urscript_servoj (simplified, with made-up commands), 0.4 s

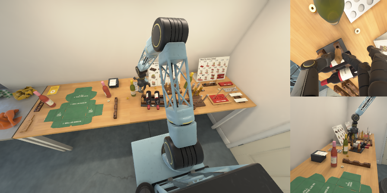R joints 2 40 9 106 -15 34 62, 715 43 138, 3 -4 -100, 71 -70 5, 17, tips 0 -22 175, 30 95 176, 0 18 177, -30 94 176. Torso joints 577. Base. Camera 14 186 922, 61 -14 -78, -23 -97 0
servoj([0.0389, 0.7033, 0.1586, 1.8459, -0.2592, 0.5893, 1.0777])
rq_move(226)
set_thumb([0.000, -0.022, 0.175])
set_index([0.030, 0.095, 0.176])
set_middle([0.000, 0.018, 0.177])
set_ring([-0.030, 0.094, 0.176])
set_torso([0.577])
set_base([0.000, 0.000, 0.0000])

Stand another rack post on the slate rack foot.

servoj([0.0191, 0.7156, 0.1414, 1.8483, -0.2698, 0.5686, 1.0941])
rq_move(250)
set_thumb([0.000, -0.001, 0.166])
set_middle([0.000, -0.014, 0.162])
